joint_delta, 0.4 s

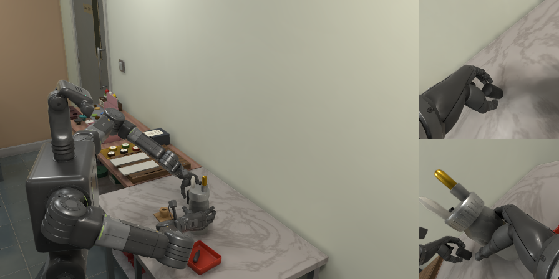R joints 65 0 -114 84 -32 -55 -162, 449 236 100, 23 96 -18, 97 -23 0, 96, tips 15 -12 123, 21 106 124, 4 106 126, -13 107 122, -27 101 104. L joints 93 76 -121 106 39 -50 84, 445 446 50, 0 0 -100, -89 -45 0, 44, tips 15 -17 124, 23 -76 126, 6 -76 125, -10 -40 66, -21 -39 60. Torso joints 375. Base. Camera 203 -1186 1021, 18 90 -39, 98 -19 2

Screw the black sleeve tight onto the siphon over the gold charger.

R500500500500500500500486t500511501i500486501m500490499r500491500l499491504 L499499500499499501501484t500492500i500510500m500509500r500500500l500500500 B500500500
